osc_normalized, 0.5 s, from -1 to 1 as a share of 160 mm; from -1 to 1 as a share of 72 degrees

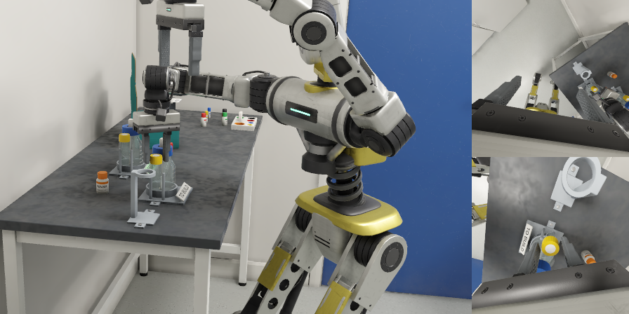R 363 -263 128, 0 0 -100, 99 -11 0, 42. L 468 34 415, 0 0 -100, 0 -100 0, 110. Base. Camera 1062 1106 592, -55 -79 -28, -83 56 5

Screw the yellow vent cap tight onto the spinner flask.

[-0.001, 0.000, 0.003, -0.007, 0.001, 0.187, 0.24, 0.000, 0.000, 0.000, 0.000, 0.000, 0.000, -1.00, 0.000, 0.000, 0.000]
